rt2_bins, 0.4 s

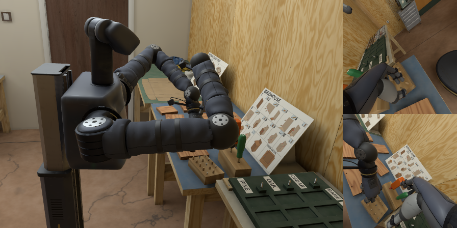R 444 101 303, 0 0 -100, 77 64 0, 96, tips 15 -12 123, 21 106 124, 4 106 125, -13 107 122, -28 104 102. L 400 180 102, -1 0 -100, -24 97 0, 19, tips 15 -30 124, 24 -63 125, 6 -64 125, -10 -40 66, -21 -39 60. Base. Camera 209 -950 723, 7 92 -39, 100 -5 6

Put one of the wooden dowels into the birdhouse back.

0 128 128 128 128 128 128 0 128 128 128 128 128 128 128 128 128 128 128 128 128 128 128 131 115 114 127 128 118 204 127 134 130 128 124 130 129 126 130 128 128 130 128 128 130 128 128 128
